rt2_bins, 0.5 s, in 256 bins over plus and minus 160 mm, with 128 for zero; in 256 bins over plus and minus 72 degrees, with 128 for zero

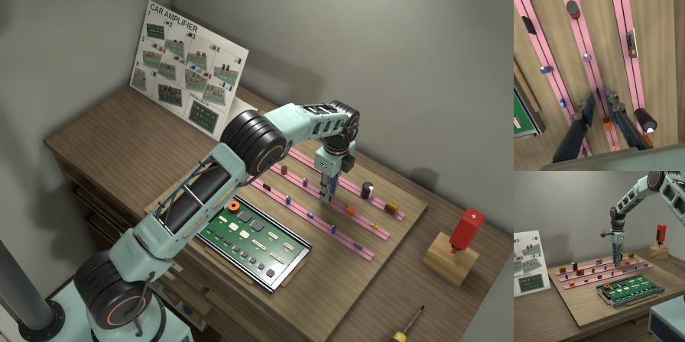R 650 -77 59, 0 0 -100, 100 -1 0, 23. Base. Camera -132 -469 1170, 49 41 -77, 63 -77 0

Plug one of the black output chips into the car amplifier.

0 128 128 120 128 128 128 212 128 128 128
